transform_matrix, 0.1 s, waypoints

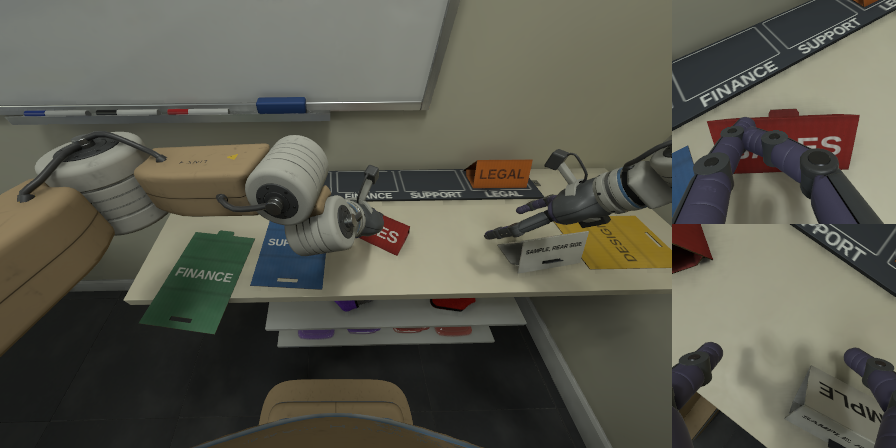R 428 -343 865, 40 29 -87, 58 -81 0, 93, tips 0 -55 146, 0 55 147. L 460 -82 858, 67 -41 -62, -53 -85 0, 0, tips 0 -23 137, 0 -31 157. Base. Head 0 50. Camera 113 -3 1237, 64 0 -77, 0 -100 0
right matrix: 0.706 0.583 0.403 0.428 0.504 -0.813 0.292 -0.343 0.498 -0.003 -0.867 0.865; gripper: 0.093; thumb: 0.000 -0.055 0.146; index: 0.000 0.055 0.147
left matrix: 0.526 -0.527 0.668 0.460 -0.326 -0.850 -0.414 -0.082 0.786 0.000 -0.619 0.858; gripper: 0.000; thumb: 0.000 -0.023 0.137; index: 0.000 -0.031 0.157
base: 0.000 0.000 0.000
head: -0.002 0.874

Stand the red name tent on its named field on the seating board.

right matrix: 0.709 0.579 0.403 0.427 0.501 -0.815 0.291 -0.343 0.497 -0.004 -0.868 0.865
left matrix: 0.526 -0.527 0.668 0.460 -0.327 -0.850 -0.414 -0.082 0.786 0.000 -0.619 0.858; gripper: 0.123; thumb: 0.000 0.062 0.152; index: 0.000 -0.096 0.134
head: -0.003 0.874
